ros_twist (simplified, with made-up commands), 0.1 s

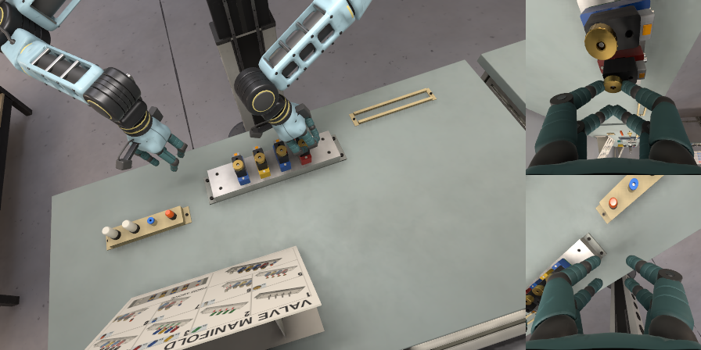R 413 -300 170, 0 0 -100, -61 -79 0, 33, tips 18 -24 131, 19 25 131, -19 25 131, -19 -24 131. L 458 29 119, 8 44 -90, -98 19 0, 18, tips 19 17 130, 19 -18 131, -19 -5 126, -19 5 126. Base. Camera 834 -110 763, -45 1 -89, 29 95 -14

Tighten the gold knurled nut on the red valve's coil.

right_twist: {linear: {x: 0.000, y: 0.000, z: 0.000}, angular: {x: 0.00, y: 0.00, z: 0.00}}
right_gripper: {position: 0.033}
right_thumb: {thumb_x: 0.000, thumb_y: 0.000, thumb_z: 0.000}
right_index: {index_x: 0.000, index_y: 0.000, index_z: 0.000}
right_middle: {middle_x: 0.000, middle_y: 0.000, middle_z: 0.000}
right_ring: {ring_x: 0.000, ring_y: 0.000, ring_z: 0.000}
left_twist: {linear: {x: 0.000, y: 0.000, z: 0.000}, angular: {x: 0.02, y: 0.03, z: -0.57}}
left_gripper: {position: 0.004}
left_thumb: {thumb_x: 0.000, thumb_y: 0.000, thumb_z: 0.000}
left_index: {index_x: 0.000, index_y: 0.000, index_z: 0.000}
left_middle: {middle_x: 0.000, middle_y: 0.000, middle_z: 0.000}
left_ring: {ring_x: 0.000, ring_y: 0.000, ring_z: 0.000}
cmd_vel: {linear: {x: 0.000, y: 0.000}, angular: {z: 0.00}}
